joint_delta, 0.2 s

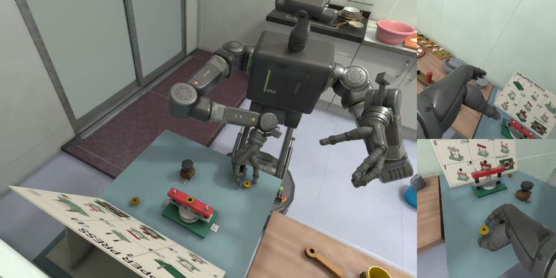R joints 94 20 -106 127 32 -107 172, 460 -31 799, 48 37 -79, 61 -79 0, 26, tips 15 18 124, 15 73 126, 6 44 74, -10 40 66, -21 39 60. L joints 63 35 -16 131 37 -90 102, 534 159 1094, 55 -73 -40, -82 -57 -9, 96, tips 15 12 123, 21 -106 124, 4 -106 125, -13 -107 122, -28 -104 102. Torso joints 176. Camera 998 -26 1515, -68 -20 -71, -34 94 6

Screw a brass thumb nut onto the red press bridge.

R497499498498496501501499t500501500i500500499m500500500r500500500l500500500
